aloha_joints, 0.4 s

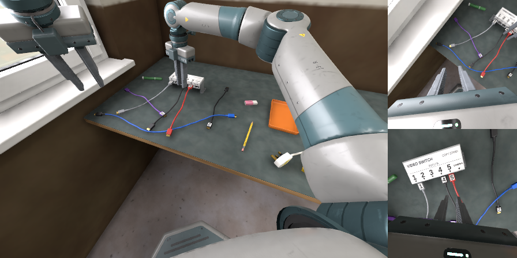R joints 104 20 -98 67 -77 91 -73, 736 -137 893, 0 0 -100, -88 -48 0, 24. L joints 135 34 -106 116 108 -83 -96, 547 152 1047, 34 6 -94, 14 -99 -1, 38. Torso joints 529. Camera 131 -21 1252, 64 -19 -74, -28 -96 0
[2.357, 0.599, -1.851, 2.017, 1.877, -1.456, -1.668, 0.30, 1.808, 0.352, -1.717, 1.164, -1.347, 1.596, -1.268, 0.19, 0.529]

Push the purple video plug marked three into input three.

[2.357, 0.599, -1.851, 2.018, 1.876, -1.455, -1.668, 0.30, 1.844, 0.282, -1.763, 1.266, -1.293, 1.545, -0.245, 0.19, 0.529]
